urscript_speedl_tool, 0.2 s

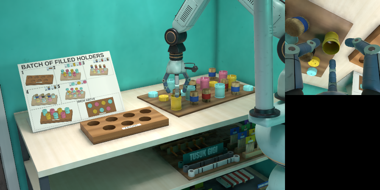R 128 507 1495, 0 100 1, -89 0 -46, 64, tips 0 -40 147, 34 20 146, -35 20 146. Base. Camera 602, -2 33 95, 100 5 0

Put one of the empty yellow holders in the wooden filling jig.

speedl(in_tool([-0.024, 0.000, 0.058, 0.00, 0.00, 0.00]), a=5)
rq_move(157)
set_thumb([0.000, 0.006, 0.000])
set_index([0.000, 0.000, 0.000])
set_middle([0.000, 0.000, 0.000])
set_base([0.000, 0.000, 0.00])
